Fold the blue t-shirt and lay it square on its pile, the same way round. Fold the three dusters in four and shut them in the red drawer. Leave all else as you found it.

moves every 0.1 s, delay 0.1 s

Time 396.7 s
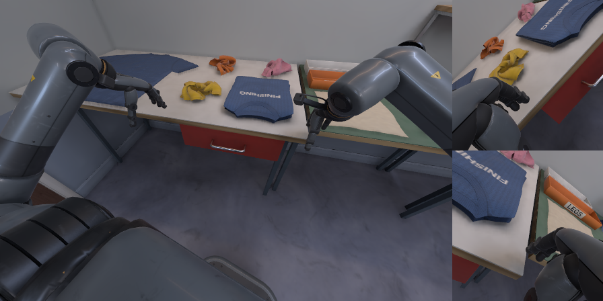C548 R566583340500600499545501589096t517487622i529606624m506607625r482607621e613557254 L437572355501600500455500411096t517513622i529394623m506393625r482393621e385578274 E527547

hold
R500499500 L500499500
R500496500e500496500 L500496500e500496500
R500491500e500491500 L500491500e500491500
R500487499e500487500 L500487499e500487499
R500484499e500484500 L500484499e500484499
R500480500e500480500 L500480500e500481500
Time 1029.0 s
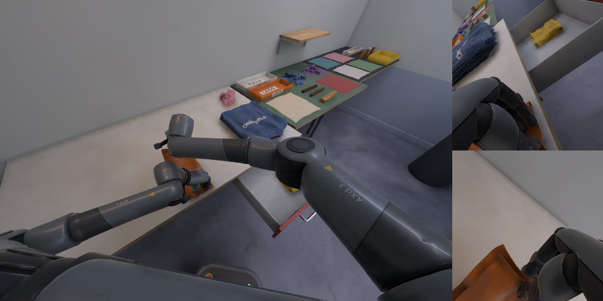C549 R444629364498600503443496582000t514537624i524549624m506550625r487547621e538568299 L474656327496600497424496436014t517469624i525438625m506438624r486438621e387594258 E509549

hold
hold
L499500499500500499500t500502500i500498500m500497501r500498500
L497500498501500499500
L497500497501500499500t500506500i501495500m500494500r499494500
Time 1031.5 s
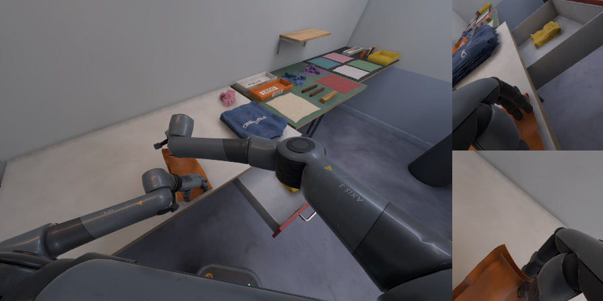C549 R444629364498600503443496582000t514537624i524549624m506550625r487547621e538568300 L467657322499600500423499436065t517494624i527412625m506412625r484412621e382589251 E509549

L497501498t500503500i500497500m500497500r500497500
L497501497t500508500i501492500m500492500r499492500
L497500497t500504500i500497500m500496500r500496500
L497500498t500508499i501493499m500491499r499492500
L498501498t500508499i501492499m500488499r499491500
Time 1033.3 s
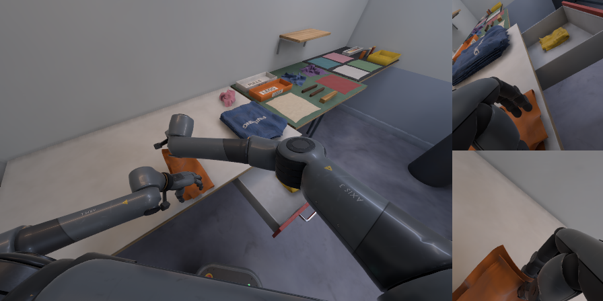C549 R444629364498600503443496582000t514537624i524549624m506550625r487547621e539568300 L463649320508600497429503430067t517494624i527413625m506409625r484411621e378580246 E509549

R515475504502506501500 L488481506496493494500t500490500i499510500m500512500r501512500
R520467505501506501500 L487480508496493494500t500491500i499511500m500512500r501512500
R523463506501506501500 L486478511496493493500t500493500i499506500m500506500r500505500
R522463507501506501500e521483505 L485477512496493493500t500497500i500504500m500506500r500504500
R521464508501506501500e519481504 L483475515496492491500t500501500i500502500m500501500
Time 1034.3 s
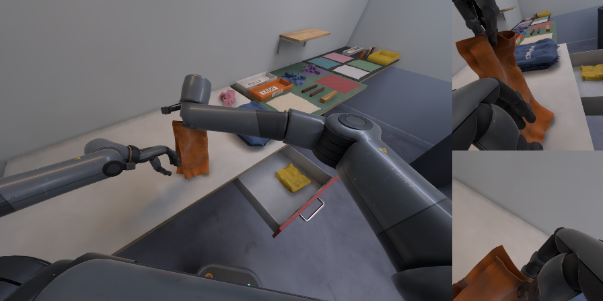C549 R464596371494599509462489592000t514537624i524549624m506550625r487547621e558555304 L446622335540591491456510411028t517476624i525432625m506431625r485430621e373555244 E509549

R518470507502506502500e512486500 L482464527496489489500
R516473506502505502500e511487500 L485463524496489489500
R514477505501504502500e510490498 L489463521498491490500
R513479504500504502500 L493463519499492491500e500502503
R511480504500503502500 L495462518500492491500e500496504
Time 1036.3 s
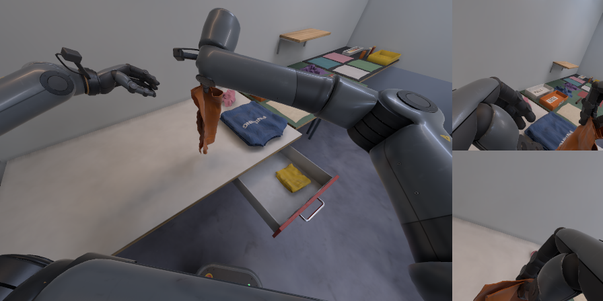C549 R481565377487598515482483597000t514537624i524549624m506550625r487547621e570543302 L440561367581557516509514401029t517476624i526431625m506431625r485430621e373549250 E509549

hold
hold
hold
hold
hold
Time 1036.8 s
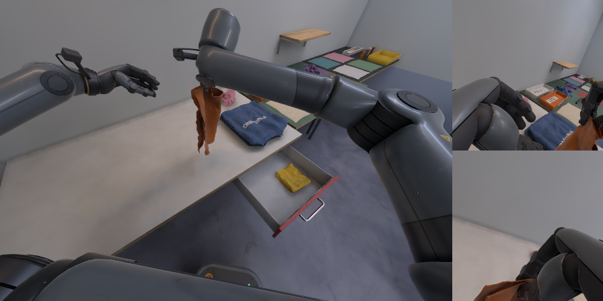C549 R481565377487598515482483597000t514537624i524549624m506550625r487547621e570543302 L440561367581557516509514401029t517476624i526431625m506431625r485431621e373549250 E509549

hold
hold
hold
hold
hold
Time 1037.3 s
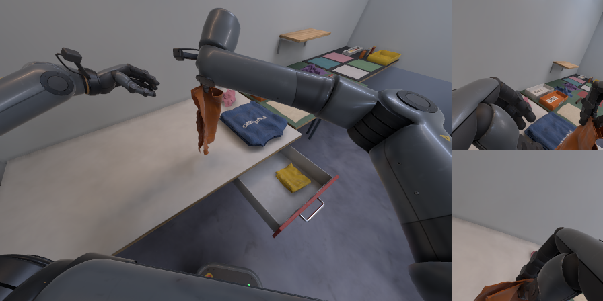C549 R481565377487598515482483597000t514537624i524549624m506550625r487547621e570543302 L440561367581557516509514401029t517476624i526431625m506431625r485431621e373549250 E509549

hold
hold
hold
hold
hold
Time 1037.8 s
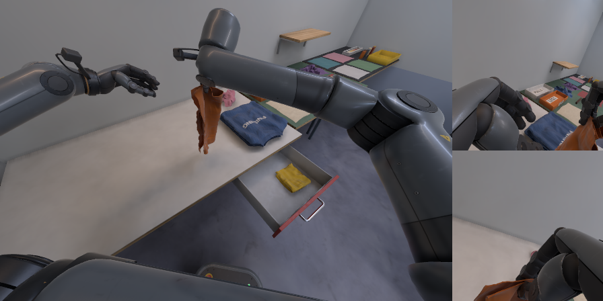C549 R481565377487598515482483597000t514537624i524549624m506550625r487547621e570543302 L440561367581557516509514401029t517476624i526431625m506431625r485431621e373549250 E509549

R499499502500504500500 L495518493499495498500t500501500i500499500m500499500r500499500
R497499504501507500500 L490536487498490496500
R495499504501508500500 L488542484498487495500
R495498503500507500500 L489541484498487496500
R497499504500508500500 L494540485498488496500
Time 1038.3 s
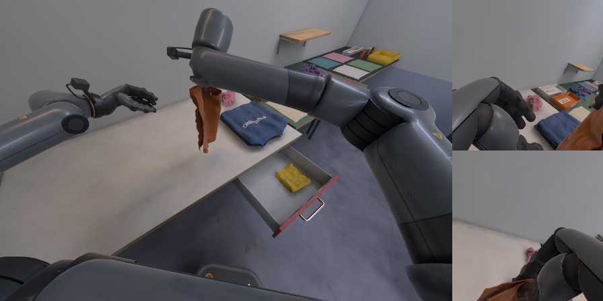C549 R479565379488598517492482598000t514537624i524549624m506550625r487547621e567543303 L436575362581553526524511403030t516477624i526430625m506430625r485430621e373553242 E509549

R498500504500508500500 L498539487498488495500
R498500504500507500500 L501538489499489495500
R498499503500506500500 L503537490500490495500
R498499502500506500500 L504537489501490495500
R498499502500506500500 L505536489501490495500
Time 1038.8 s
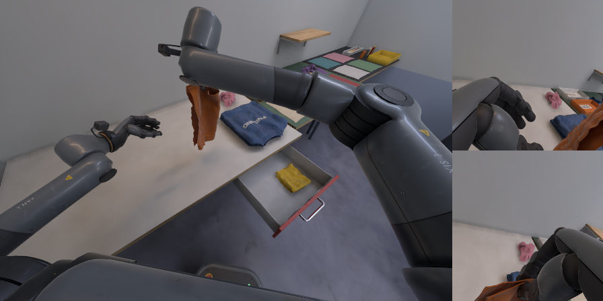C549 R478565381491598518504483598000t514537624i524549624m506550625r487547621e561542303 L437596355579547540543505410030t516477624i526430625m506430625r485430621e378579229 E509549

R499499502500506500500 L507536490500490495500
R499499502500506500500 L508536491500490495500
R499500502500505500500 L509536491500490495500
R499500501500505500500 L510533492500491496500
L507520495500495497500
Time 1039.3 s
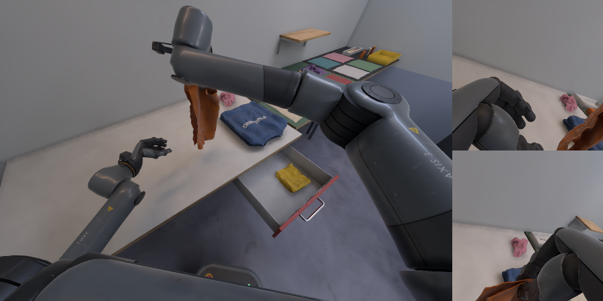C549 R477564382493598519516483597000t514538624i524549624m506550625r487547621e555541304 L442616350573539556560501420030t516477624i526430625m506430625r485430621e407610215 E509549

R500500500
hold
hold
hold
hold
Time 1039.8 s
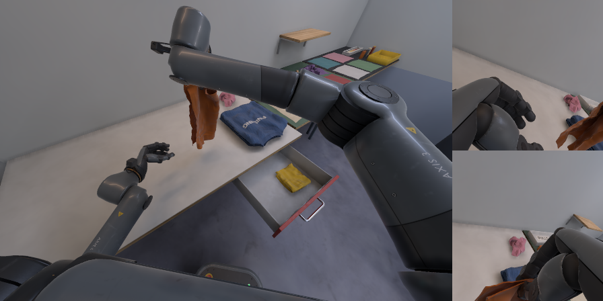C549 R477565383493598519516483597000t514538624i524549624m506550625r487547621e555541304 L443618350573538557561500421030t516477624i526430625m506430625r485430621e410611215 E509549

L501499500
L501499499
hold
hold
hold
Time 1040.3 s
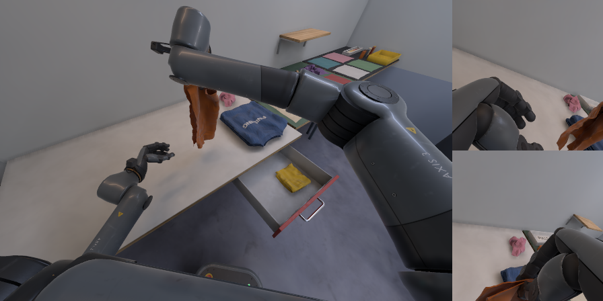C549 R477565382493598519516483597000t514538624i524549624m506550625r487547621e555541304 L443618349573538557561500421030t516477624i526430625m506430625r485430621e410611214 E509549

hold
hold
hold
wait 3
L507500505501495500500
L513501510501490499500
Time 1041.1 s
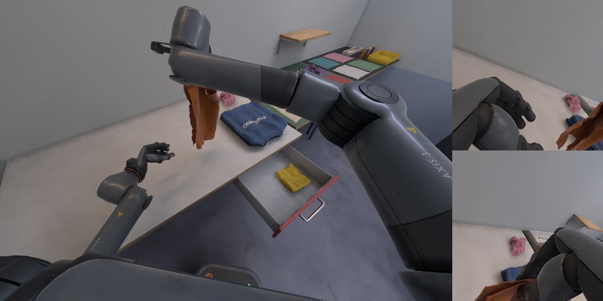C549 R477565383493598519516483597000t514538624i524549624m506550625r487547621e555541304 L443618349573538557561500421030t516477624i526430625m506430625r485430621e410611214 E509549

L516501512501487499500e557524508
L516502512501487499500e551517509
L515502512501488499500e546513510
L513502512501489499500e542509511
L511502512501490499500e537506511
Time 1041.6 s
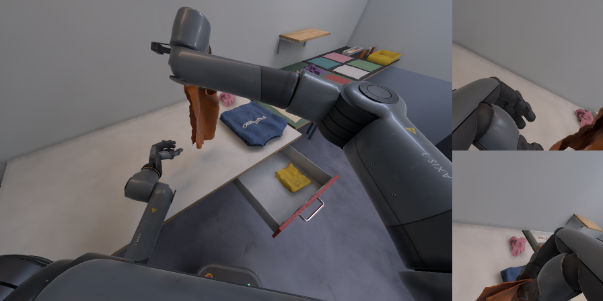C549 R477565383493598519516483597000t514538624i524549624m506550625r487547621e554541304 L450618356560535572576500435030t516477624i526430625m506430625r485430621e435622219 E509549

L511503513502491498500e531504512
L510504514502491498500e527503512
L509504513502492499500e523501512
L507503512e512501511
L506502510e501502510
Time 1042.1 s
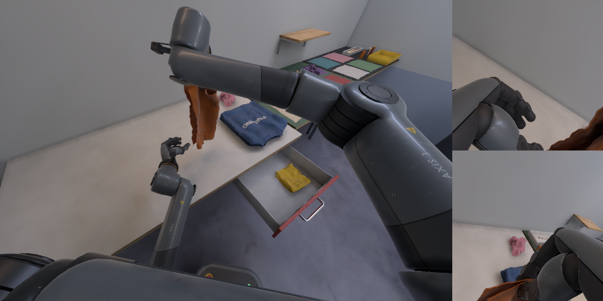C549 R477565382493598519516483597000t514538624i524549624m506550625r487547621e554541304 L456619364548532582586500449030t516477624i526430625m506430625r485430621e452624225 E509549

L504502509500499500500e495503510
L504502508e494503509
L504502509e494502509
L504503509e493502510
L502503508e493501509
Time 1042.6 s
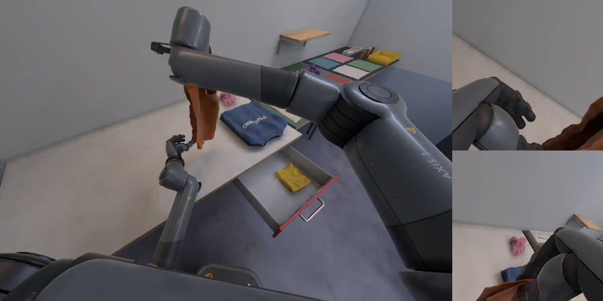C549 R477565382493598519516483597000t514538624i524549624m506550625r487547621e555541304 L459621369547532582587500450030t516477624i526430625m506430625r485430621e451625231 E509549

L501504507e493501507
L500504505e492501505
L499506502e491501502
L499507501e492500500
L499507500501500500500e493500500
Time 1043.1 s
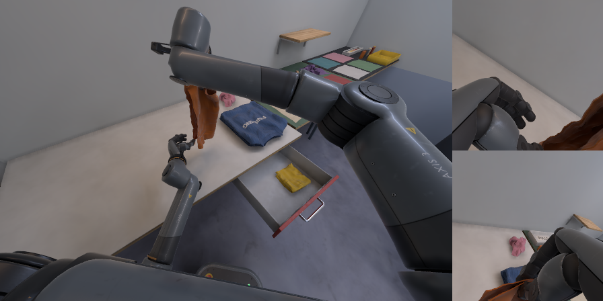C549 R477565382493598519516483597000t514538624i524549624m506550625r487547621e555541304 L459624372547532582587500450030t516477624i526430625m506430625r485430621e446626234 E509549

L499505500
hold
hold
hold
L496495492e487499494
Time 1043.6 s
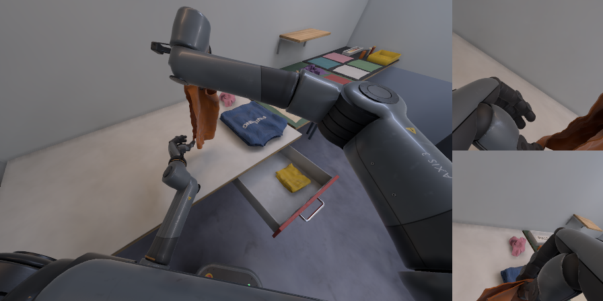C549 R477565383493598519516483597000t514538624i524549624m506550625r487547621e555541304 L459625372547531583587500450030t516477624i526430625m506430625r485430621e445626234 E509549

L491491484e475497488
L490489482e471496487
L493487485e471495491
L496484489e473494496
L498481491e480495498
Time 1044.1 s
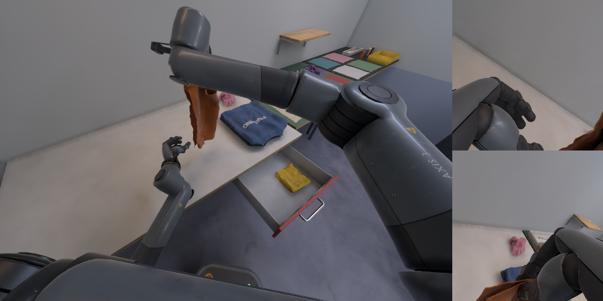C549 R477565383493598519516483597000t514538624i524549624m506550625r487547621e555541304 L455619365547531583587500451030t516477624i526430625m506430625r485430621e431624229 E509549

L499478492
L499476493
L499480495
L499486497
L499493498
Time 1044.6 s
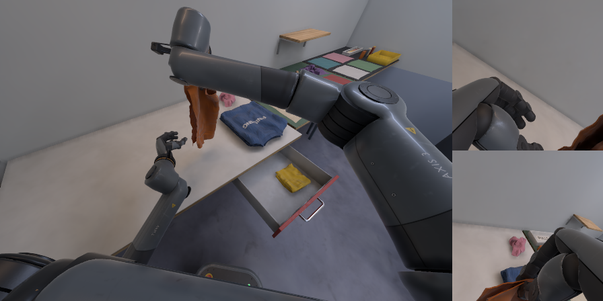C549 R477565383493598519516483597000t514538624i524549624m506550625r487547621e555541304 L454609361547531583587500451030t516477624i526430625m506430625r485430621e427623229 E509549

L500497499
hold
hold
hold
hold
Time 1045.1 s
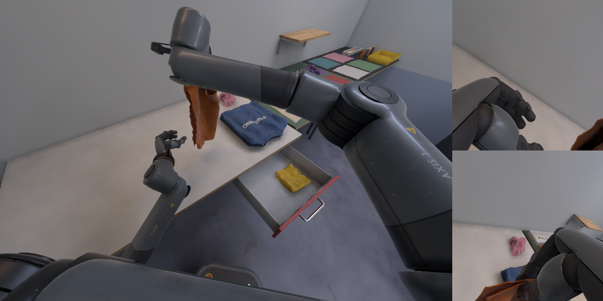C549 R477565383493598519516483597000t514538624i524549624m506550625r487547621e555541304 L454608361547531583587500451030t516477624i526430625m506430625r485430621e427623229 E509549

hold
hold
L500500500
hold
hold
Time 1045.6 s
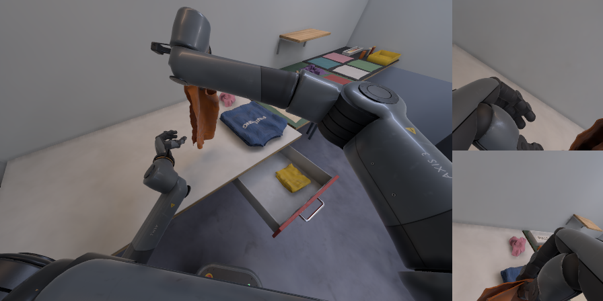C549 R477565382493598519516483597000t514538624i524549624m506550625r487547621e555541304 L454608361547531583587500451030t516477624i526430625m506430625r485430621e427623229 E509549

hold
hold
hold
hold
hold
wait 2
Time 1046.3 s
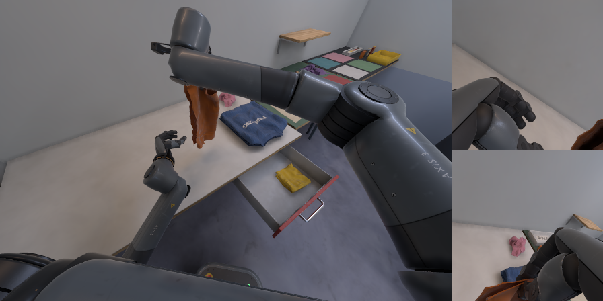C549 R477565382493598519516483597000t514538624i524549624m506550625r487547621e555541304 L454608361547531583587500451030t516477624i526430625m506430625r485430621e427623229 E509549

hold
hold
hold
L506485500502500499500e500502507
L511472501503499498500e505504513
L512472502504498498500e510504514
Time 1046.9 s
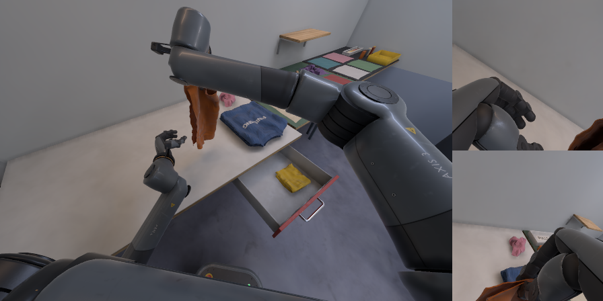C549 R477565382493598519516483597000t514538624i524549624m506550625r487547621e555541304 L455606361547530583587500451030t516477624i526430625m506430625r485430621e427623230 E509549

L512480503504497498500e512503511
L510489505
L508495508
L506498510e500501514
L505498512e496500516
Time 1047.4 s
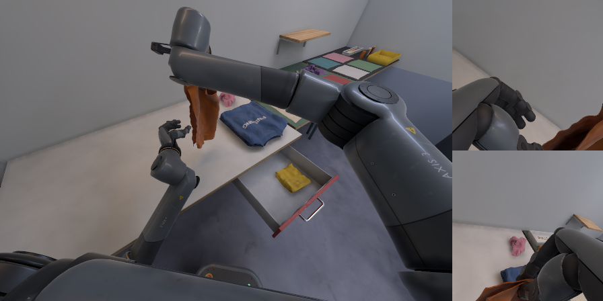C549 R477565383493598519516483597000t514538624i524549624m506550625r487547621e555541304 L460596364545525586589500454030t516477624i526430625m506430625r485430621e432625237 E509549

L505499512e497500515
L504500511
L505501511
L505501510
L504502508e499500509
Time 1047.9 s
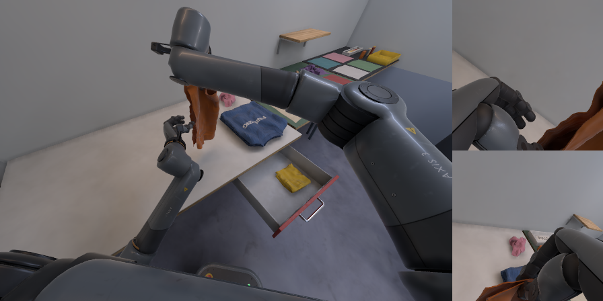C549 R477565382493598519516483597000t514538624i524549624m506550625r487547621e555541304 L463596370545525586588500453030t516477624i526430625m506430625r485430621e432625244 E509549

L503504506e493499507
L501509503e494499501
L499513500e497500494
L498518497e499500489
L498520497e499500488
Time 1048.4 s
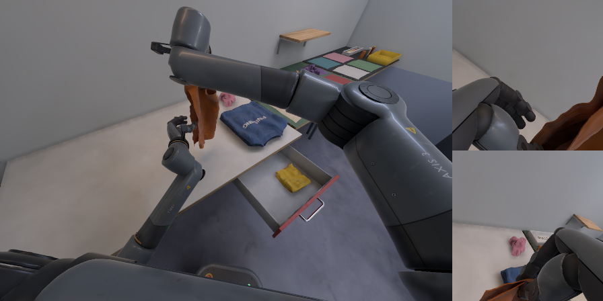C549 R477565382493598519516483597000t514538624i524549624m506550625r487547621e555541304 L464600373545525586588500453030t516477624i526430625m506430625r485430621e430624246 E509549

L498521498e499500490
L497520499e499500491
L497519499e499500492
L496518499e499500493
L496518500e500500494
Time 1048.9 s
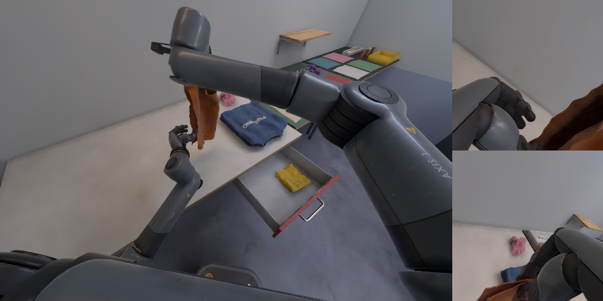C549 R477565382493598519516483597000t514538624i524549624m506550625r487547621e555541304 L463611372545525586588500453030t516477624i526430625m506430625r485430621e430625241 E509549

L496518500e500500494
L496518500501500500500e499500495
L496517500e499500496
L496516500e500499497
L496515501e500499498
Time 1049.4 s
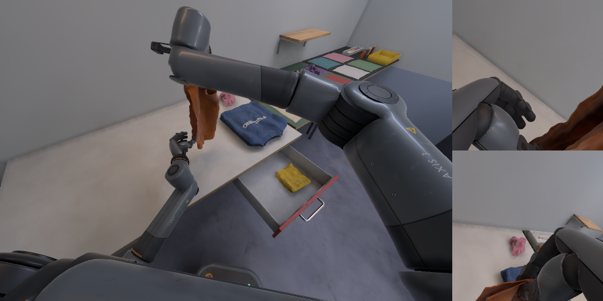C549 R477565382493598519516483597000t514538624i524549624m506550625r487547621e555541304 L461621372545524586588500453030t516477624i526430625m506430625r485430621e430624238 E509549

L497509500
L499503500
hold
hold
hold
hold
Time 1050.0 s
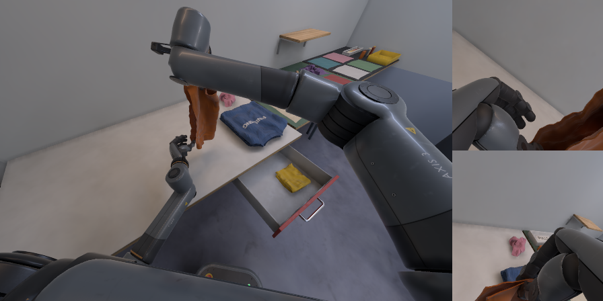C549 R477565382493598519516483597000t514538624i524549624m506550625r487547621e555541304 L460625372546524586588500453030t516477624i526430625m506430625r485430621e430624237 E509549

L502500500t500496500i500505500m500503500r500503500
L503500500t500493500i499507500m500505500r500505500
L504500500m500505500r500505500
L504500500t500494500i499506500m500505500r500505500
Lt500495500i499507500m500505500r500505500
L502500499t500495500i499507500m500505500r500505500
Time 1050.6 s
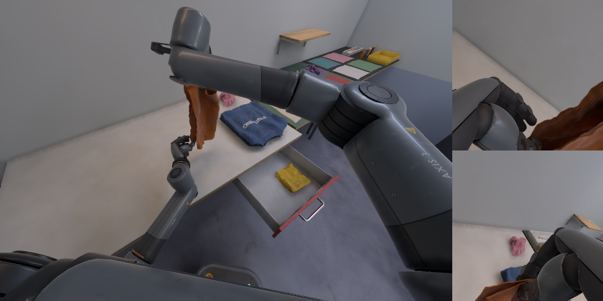C549 R477565382493598519516483597000t514538624i524549624m506550625r487547621e555541304 L461625372545524586588500453017t517470624i525437625m506435625r486435621e430625238 E509549

L502500499t500494500i499507500m500506500r500505500
Lt500494500i499508500m500506500r500505500
L502500500t500494500i499508499m500506500r500505500
Lt500494499i499507498m500506499r500505500
Lt500493499m500506499r500505500
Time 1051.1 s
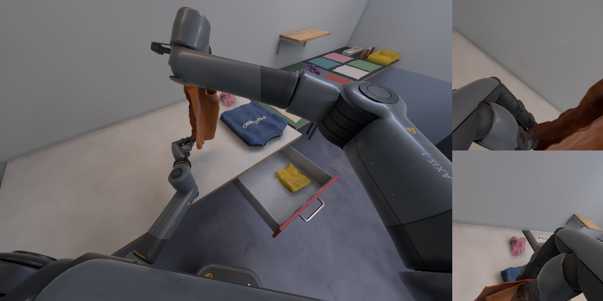C549 R477565383493598519516483597000t514538624i524549624m506550625r487547621e555541304 L462625372546524586588500453000t516462624i524447626m506444625r487443621e431625238 E509549

Lt501495499m500506499r500506500
Lt501496499i500503499m500505500r501506500
Lt502487496i499507497m500502498
Lt504472489i499515494m500506496
Lt507460480i498522489m500510494
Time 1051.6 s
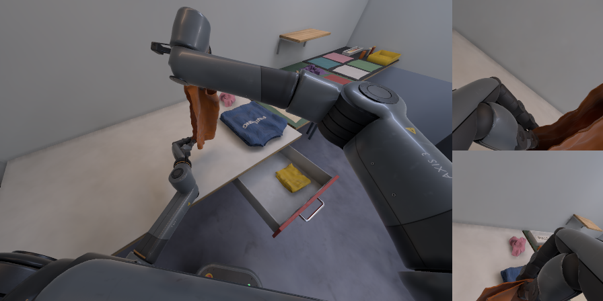C549 R477565382493598519516483597000t514538624i524549624m506550625r487547621e555541304 L462625372546524586588500453000t515462625i524449625m506449625r487452621e431625238 E509549

Lt508459478i498524488m500512494
Lm500512493
hold
hold
hold
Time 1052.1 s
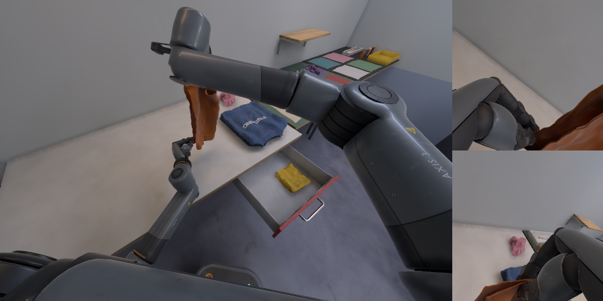C549 R477565382493598519516483597000t514538624i524549624m506550625r487547621e555541304 L462625372546524586588500453000t514459624i524451624m506447625r487452621e431625238 E509549

hold
hold
hold
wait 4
R501501500500501501500 L493498498498505502500
R503503500 L486495496496510504500
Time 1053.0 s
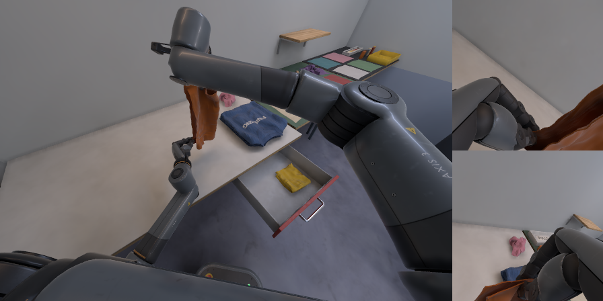C549 R477565382493598519516483597000t514538624i524549624m506550625r487547621e555541304 L462625372546524586588500453000t514459624i524451624m506447625r487452621e431625238 E509549

R504504500501500502500 L483493496495512505500
R504505500501500502500 L484492497496513505500e453483503
R505506500500500502500 L486491497496513505500e450477505
R505507499500500502500 L487489498496513505500e451472507
R506507498 L488488499496512505500e452468510
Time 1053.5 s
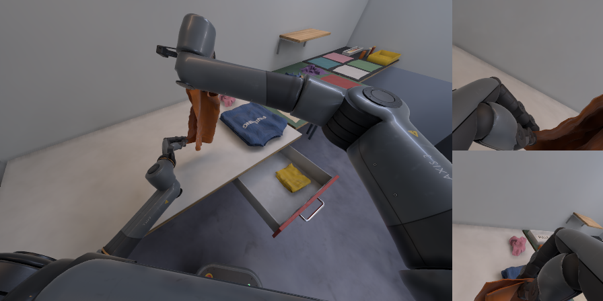C549 R479567383490598519517483597000t514538624i524549624m506550625r487547621e558543304 L454622369560535572576503435000t514458624i524451625m506447625r487452621e410617238 E509549

R506507498500501502500 L489487499495512505500e454463512
R506507498 L491486500495513505500e458458514
R507508498501500502500 L492486501496513506500e462454515
R508510497501500503500 L493485502497512507500
R510511496500501503500 L493483502497511509500
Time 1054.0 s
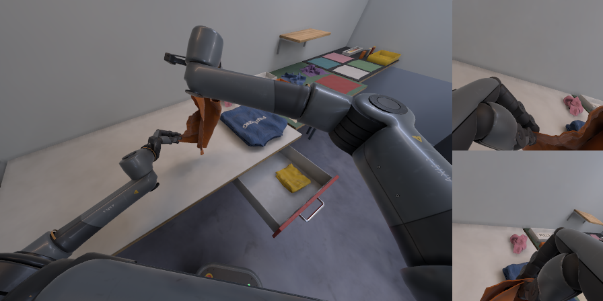C549 R482571382487597520518482597000t514537624i524549624m506550625r487547621e563546304 L448617369571546554559504419000t514458624i524451625m506447625r487452621e387597244 E509549

R511511495500502504500 L494481503498511510500
R512513493499502504500e517507497 L494478503498511509500
R512514492499501504500 L494476504498511509500
R513514491500501504500 L495475505498511510500
R513514491500501504500 L496475505498511510500
